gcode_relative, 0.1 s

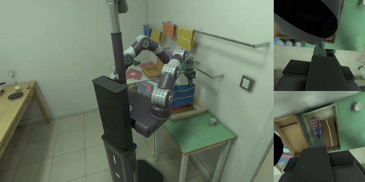R 613 -105 252, 16 -10 -98, -57 -82 -1, 2. L 466 -10 262, 14 -10 -99, -57 -82 1, 2. Base. Camera -573 -630 927, 61 61 -50, 68 -73 -6

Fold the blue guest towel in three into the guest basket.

T1 G91 G1 X-0.4 Y-1.8 Z-6.3 A0.0 B0.3 C0.0 S3.1
T2 G91 G1 X-0.4 Y-1.4 Z-6.6 A0.0 B0.0 C0.0 S3.1
